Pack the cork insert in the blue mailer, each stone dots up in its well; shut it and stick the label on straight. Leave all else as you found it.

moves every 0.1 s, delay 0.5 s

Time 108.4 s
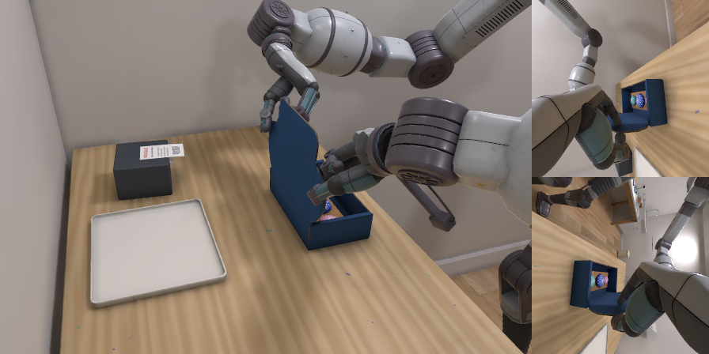C530 R508591461457564436583500445013t521531653i524574655m509554593e607582546 L522594411429564528464500407007t524465633i528430635m509445593e647545322

R505501490500517501500t502520496i502487495 L500499510500483501500m500500496
R506502490500517501500m500500496e524515489 L500500512500483501500t501491498m500500496e508535517
R507502490500518501500i501492497m500500496e525517485 L500500511500482500500t500491497i500504499m500500496e513551527
R509502490499517501500m500500496e526516486 L501501509499482501500i501505498m500500496
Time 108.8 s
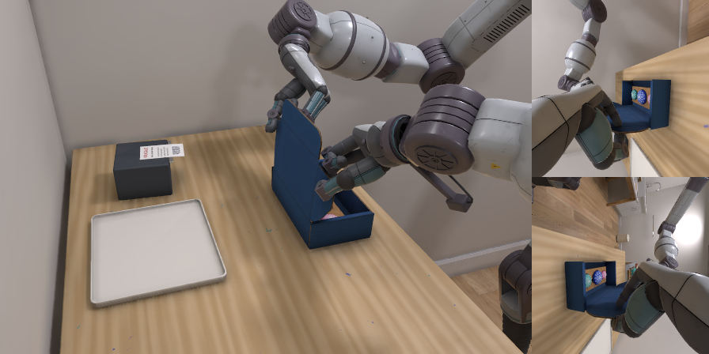C530 R511590459444565448568500427013t521529653i524570655m509554593e617588547 L522594414425565511486500401000t524460632i528433632m509446589e648541319

R511504492497510502500m500500496 L503503509498486503500m500500496
R512506495496503503500m500500496 L505505509497491505500i501503499m500499497
R513509498495499505500m500500496 L509508509496495506500i500502499
R513509499496497505500m500500496 L509509508496497506500t502488495m500498499
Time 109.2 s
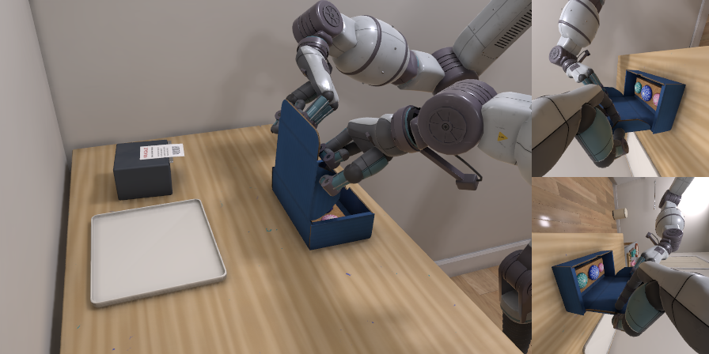C530 R512591457433565464548501412003t520533653i526559650m509554588e626594544 L522594416424565492510500401000t525458632i529437632m509446584e651552324

Rt505518496m500501497 L506507507m500499499
Rm500501498 Li500501499
R500503495499499500500m500502498
R500504495
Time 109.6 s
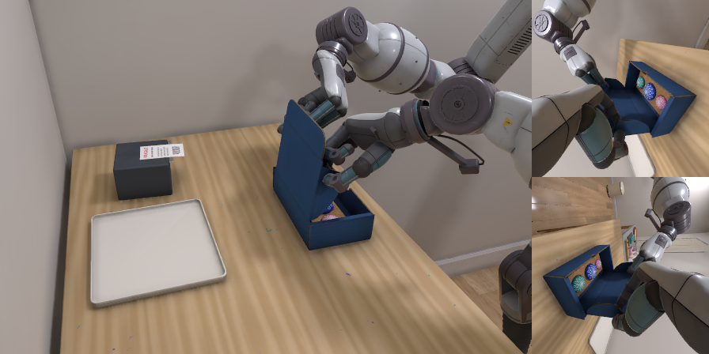C530 R515591456426561471536499407003t518532653i527557649m509554583e636598543 L524595418424561477527498404000t523460633i529439632m509445580e657564331

hold
hold
R499501500500500500500 L499500500500500500500t503487495
hold
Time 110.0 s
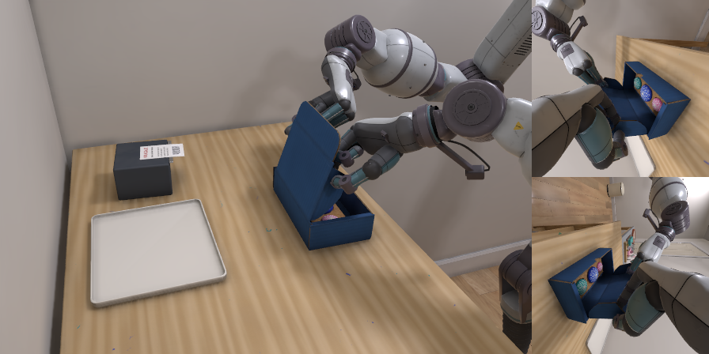C530 R518592457424557468538498407003t518533653i527557649m509555580e640598544 L527596419422557474529497404000t523460633i529439632m509444579e659567333

Rt504518496i500498500
Rt504516496i500497500 Li500502500
hold
R503502495499498500500t505522494i502492496 L499502504499500501500t504485492i501505497
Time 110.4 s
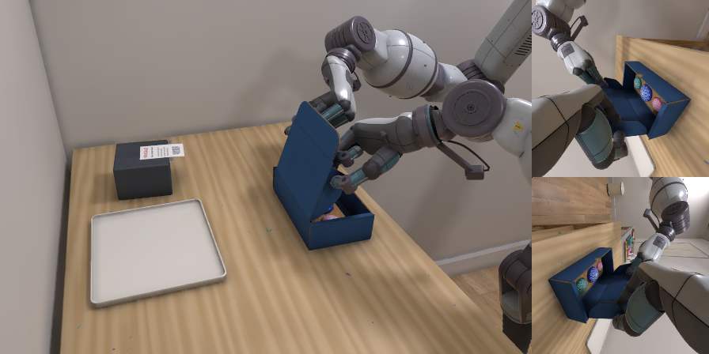C530 R518593457424556468538498407003t518533653i527557649m509556579e640599545 L527596419422557474529497404000t523460633i529438632m509444579e660568333

R506505492498496500500t505523493i502490495 L500504507498499502500t503484492i501506497
R507506491497496500500t505524493 L501505509498499502500
Rt505526492i501493496 Lt502484493i501507496
hold
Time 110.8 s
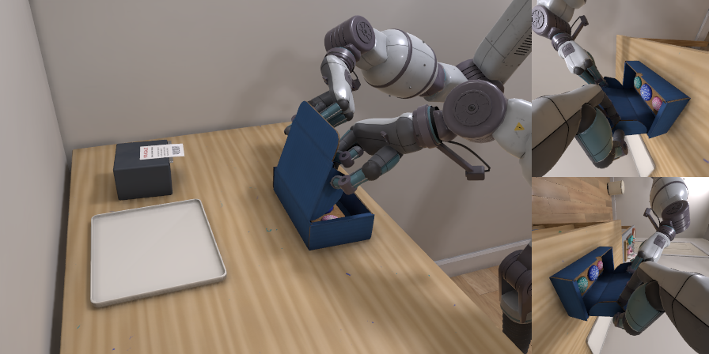C530 R517593458423556469537499407000t519536653i527556650m509556578e640598545 L527596418422557474529497404000t524458633i529438633m509444579e660567332

hold
Li501506495
hold
hold
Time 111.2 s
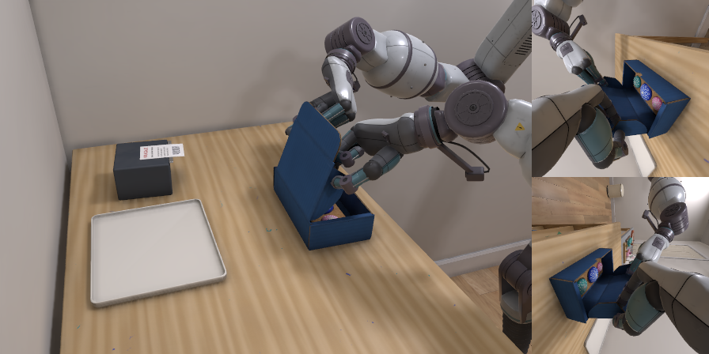C530 R519593458424554465540497408001t518533653i528553649m509556578e642599545 L528597419421554472531496405000t524460634i529439633m509444579e661570334

R505508494498497502500 L502506506498500502500
R509511496497495505500 L506510507497499505500
R513516498495493507500 L509514508496498508500
R512518498493492508500 L509516508494497510500
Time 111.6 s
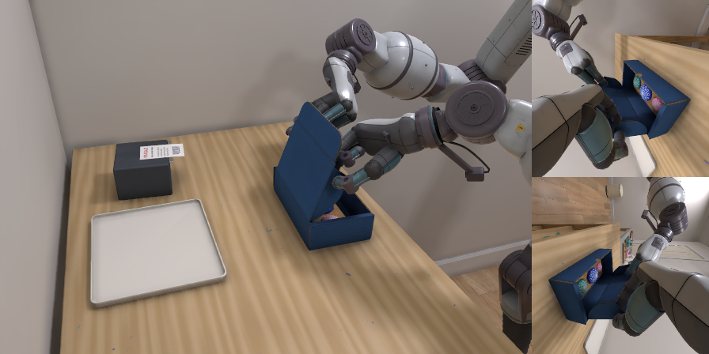C530 R519593458424554465539497408001t518533653i529553648m509556578e642599545 L528596419421554472531496405000t523460634i529440633m509444579e661570334

R511520498493493509500 L508517508494496511500
R509520498495494510500 L507518507495497511500
R508521498495495509500 L507518505495497510500t503482491
R506520499496495508500 L505517503496497509500
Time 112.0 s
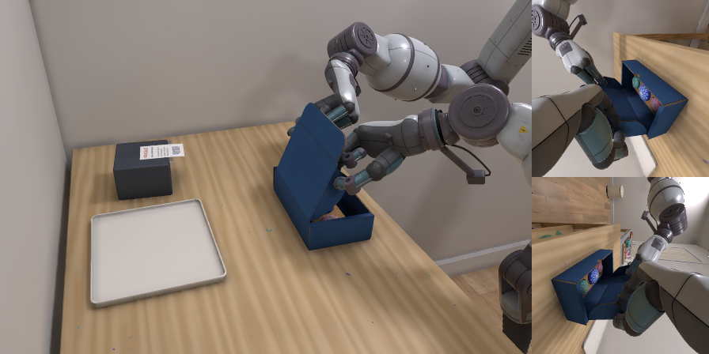C530 R521595458422549462542497409001t517533653i529553649m509556578e647599547 L529598419419549470532495405000t523461634i529440632m509444579e666575337

R504517500497497506500 L504515501497497507500
R503515500498498504500 L503513499498498504500
R502512500t508523494i500491496 L502509497499498502500
R500509500i500489495 L500506496
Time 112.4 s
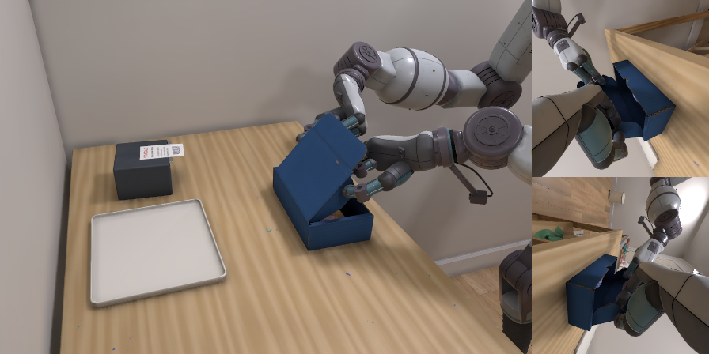C530 R525600460419534452549496413000t515535652i529554649m509556578e657601548 L534603421413534463537494407000t523461635i529440632m509444578e678586346

R499507499501499500500t508520494i499488494 L499504497500498499500t504484492
hold
hold
hold
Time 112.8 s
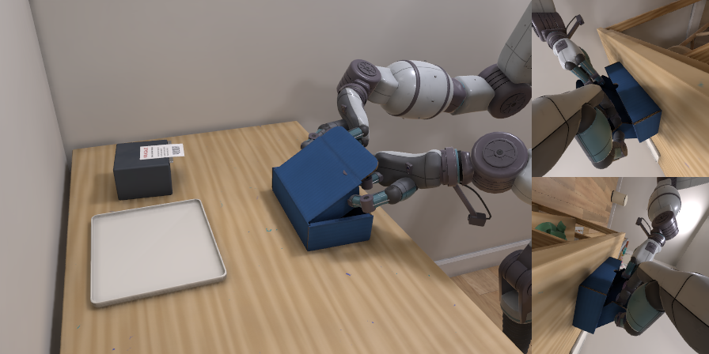C530 R527604461417524449552497415000t515538652i529557650m509556578e661602547 L536607420411523461538494408000t522459634i529439633m508444579e686591352

Ri500486493 L499501500500500500500
hold
hold
hold
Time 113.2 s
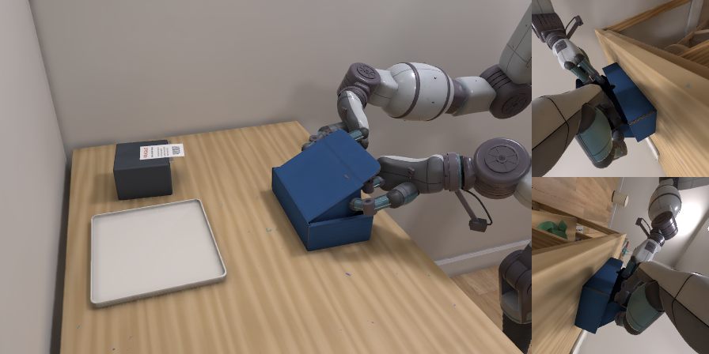C530 R527605462417524449552497415000t515540652i529558651m509556578e661602547 L536608420411522461539493408000t522458634i529439633m508444579e686592352

Lt503487494
L499501499501498499500t501495498i500503498
Lt500501500i500499500
L498501499501498499500
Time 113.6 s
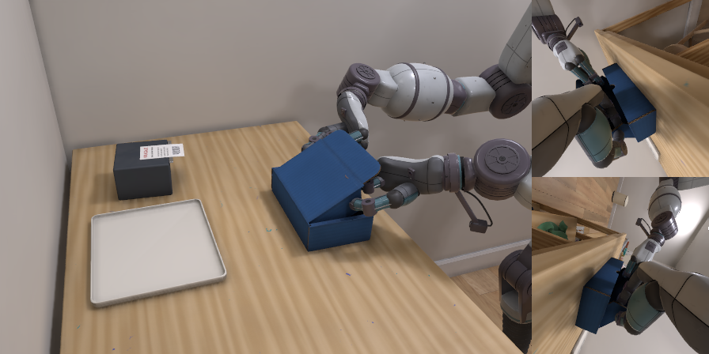C530 R527605462417524449552497415000t515540652i528558651m509556578e661602547 L536608420410522461538493408000t522458634i529439633m508444579e686591351

Rt508518495i502485492
Rt508520495i502482492 L499501499501499499500t501500499i500499500
Lt501502499i500497500
Lt501505499i499492501m500500503
R500503500 Lt502508499i498486502m500501507
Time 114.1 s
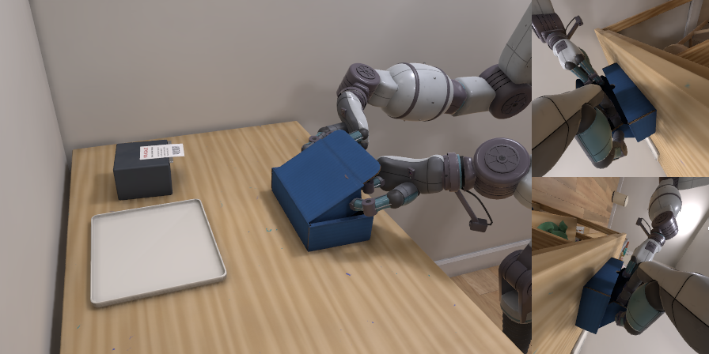C530 R527605462417524449552497415000t515540652i528558651m509556578e661602547 L536608420411522460539493408000t522460634i529438633m509444579e687592352

Lt502510499i498484502m500504510
Lt501509500i498485501m500501512
Rt507521494i503482490 Lt500508501i498487500m500498510
Lt498508507i498488500m500497510
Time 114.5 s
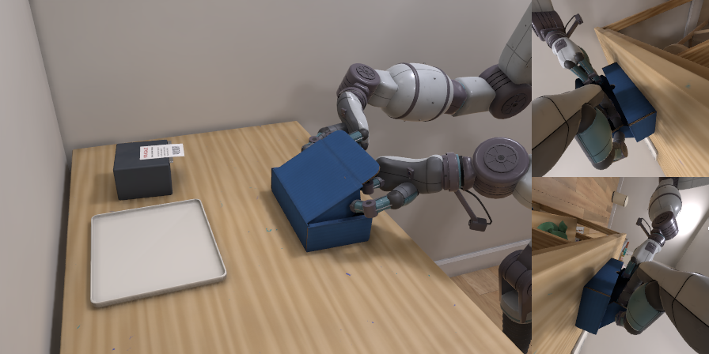C530 R527605461418524449552497415000t515539652i527557652m509556578e661602547 L536608419411523460540493409002t523463634i529436633m509444579e686592352

Lt496509513i497489505m500498508
Lt497509515i497489511
Lt499508513i497491515m500499503
Lt501511508i498490515m500499503
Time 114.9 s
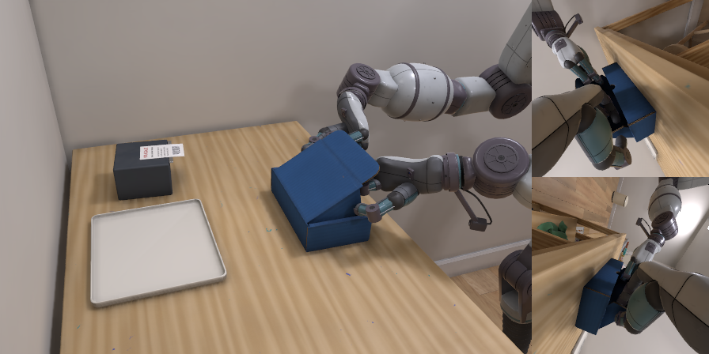C530 R527605461418524449552497415000t515539652i527557652m509556578e661602547 L536608419411523460540493409020t524474633i526418635m509447590e687592353

Lt502512504i500493509m500499502
Lt502511501i500490504m500501499
Lt500508500i500492501
Lm500501497
